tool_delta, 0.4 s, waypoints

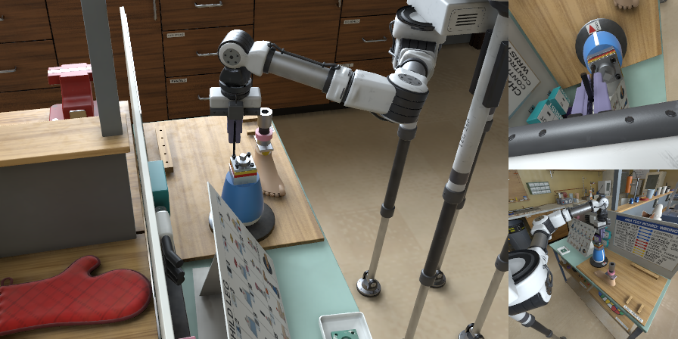R -24 798 1135, -1 100 1, 100 1 7, 4. Base. Camera 1865, 2 62 79, 100 -3 0

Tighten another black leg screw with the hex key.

R500500504500500613496
